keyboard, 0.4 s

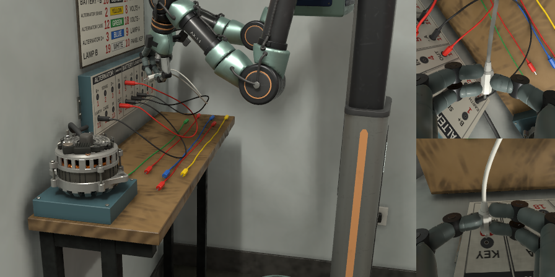R -155 309 1790, -14 99 3, -20 0 -98, 6, tips 0 -12 129, 12 11 130, -12 11 130. L -144 255 1376, -19 92 35, 55 40 -73, 7, tips 0 13 129, 12 -10 130, -12 -11 131. Base. Camera 501, 0 30 95, 100 -1 0

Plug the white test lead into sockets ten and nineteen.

R> a10 f1 w2 i1 q1 j2 x6 L> x7
